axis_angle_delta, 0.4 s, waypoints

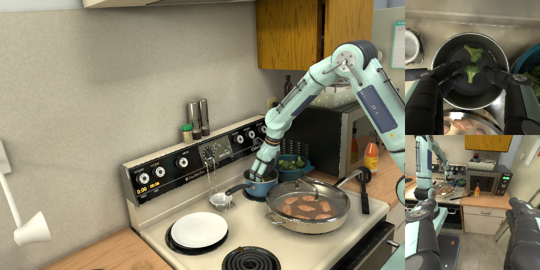R 459 -92 459, -7 94 -35, 100 7 -1, 152, tips 0 -92 177, 15 90 178, -15 90 178. L 46 800 70, -4 31 -95, 99 13 0, 41, tips 0 32 177, 15 -31 178, -15 -31 178. Camera -840 7 688, 57 76 -33, 77 -62 -10

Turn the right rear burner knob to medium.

right position: 0.0 0.0 0.0
left position: 0.4 0.3 6.4; rotation: 0.76 -0.48 0.44 3.5; gripper: 4.3; thumb: 0.0 0.2 0.0; index: 0.0 -0.2 0.0; middle: 0.0 -0.2 0.0
